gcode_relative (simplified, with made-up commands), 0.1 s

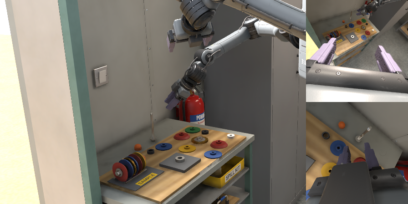R 512 -557 213, 61 -31 -73, -2 -93 38, 36. L 537 119 613, -3 -84 -54, -100 -2 9, 94. Base. Camera 773 1343 835, -9 -95 -30, -99 12 -7

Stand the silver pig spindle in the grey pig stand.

T1 G91 G1 X5.2 Y-6.9 Z-20.9 A3.7 B-2.0 C-6.3 S35.9
